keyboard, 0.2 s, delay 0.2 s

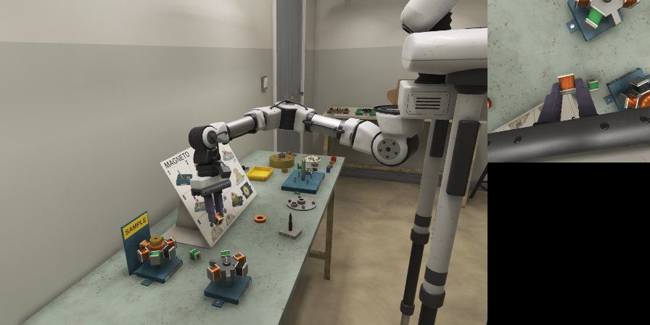R -95 424 809, 10 98 -18, -63 -7 -77, 21. Base. Camera 551, -1 31 95, 100 4 0

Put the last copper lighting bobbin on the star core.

> a16 f10 s31 k3 q4 l6 x21
